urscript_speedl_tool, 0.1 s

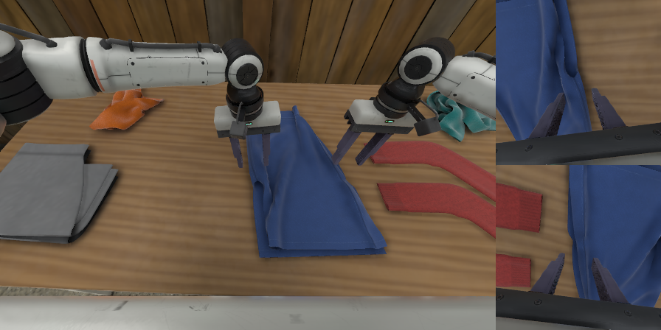R 261 441 334, -10 99 -1, -99 -10 -3, 55. L 13 442 329, 10 100 -1, -99 10 -3, 55. Base. Head 0 55. Camera 1265, 0 81 58, 100 0 0

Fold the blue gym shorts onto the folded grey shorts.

speedl(in_tool([-0.002, 0.011, 0.054, 0.00, 0.00, 0.00]), a=5) # right
rq_move(145) # right
speedl(in_tool([0.001, -0.015, 0.055, 0.00, 0.00, 0.00]), a=5) # left
rq_move(146) # left
set_base([0.000, 0.000, 0.00])
set_head([0.00, 0.00])
